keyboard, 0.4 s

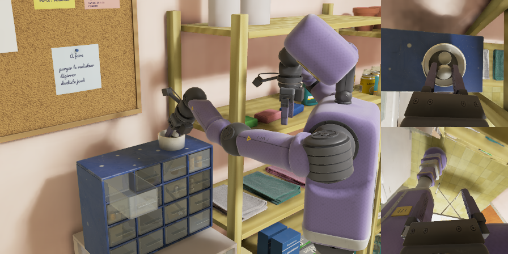R 280 358 1179, 0 100 0, 41 0 91, 68. L -57 430 1250, -38 77 52, 81 0 58, 29. Camera 779, 0 31 95, 100 1 0

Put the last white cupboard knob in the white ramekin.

L> a3 f12 w7 i1 j1 x9
